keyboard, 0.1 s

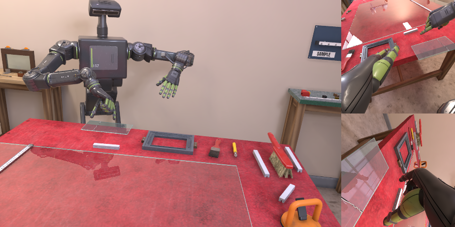R -286 513 1284, -5 81 -58, 100 -1 -9, 65, tips 15 -7 125, 15 101 125, 6 44 74, -10 40 66, -22 39 60. L -19 445 1518, -42 91 3, 4 -1 100, 30, tips 57 -103 75, 26 -143 98, 4 -153 102, -17 -145 97, -40 -123 85. Base. Camera 593, 2 35 94, 100 -7 0

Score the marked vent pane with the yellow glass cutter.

L> z28 thumb -6 30 19 index -1 16 9 middle 0 13 7 ring 2 11 9 little 2 5 5
